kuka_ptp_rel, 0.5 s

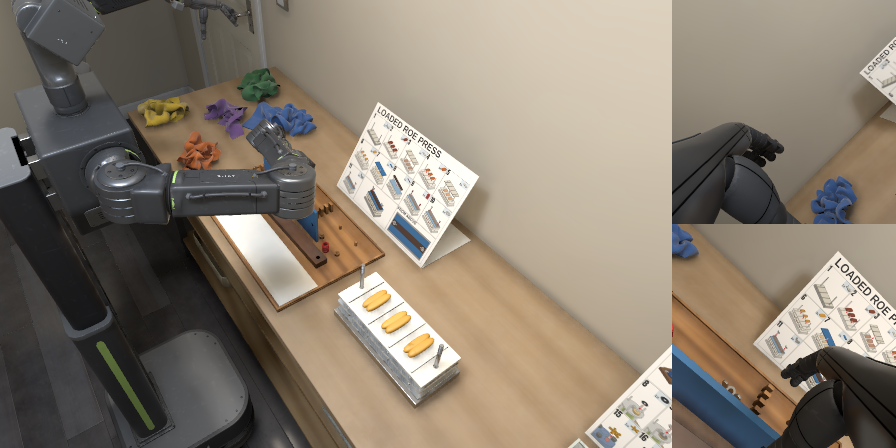R joints 84 30 -102 108 46 -73 88, 513 -46 175, -7 2 -100, 100 2 -7, 80, tips 12 -7 104, 20 86 106, 5 85 105, -8 34 55, -18 33 50. L joints 138 79 -115 113 83 -64 31, 512 347 452, 20 -2 -98, -98 9 -20, 81, tips 13 10 103, 18 -89 104, 3 -90 105, -11 -90 102, -24 -88 86. Torso joints 861. Base. Camera 10 -1002 1082, 39 58 -71, 83 -55 0

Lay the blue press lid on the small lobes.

R: PTP_REL {A1 3.80, A2 -5.67, A3 -8.60, A4 -2.74, A5 -0.84, A6 3.23, A7 7.73}
R: GRIP(79.5)
L: PTP_REL {A1 0.01, A2 -0.08, A3 0.00, A4 0.07, A5 -0.05, A6 -0.03, A7 0.14}
